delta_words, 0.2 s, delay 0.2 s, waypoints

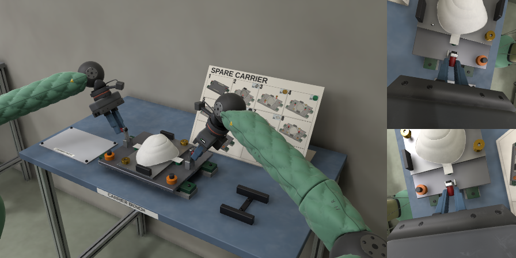R 7 625 987, -42 87 27, 54 0 84, 14. L -260 625 1154, 43 86 -26, -53 0 -85, 14. Base. Camera 726, 0 48 88, 100 1 0

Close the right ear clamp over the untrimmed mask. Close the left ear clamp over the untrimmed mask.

R left 4 up 3 away 4 cw 1 close 6 L right 6 up 4 near 4 tipaway 0 close 6 B500500500
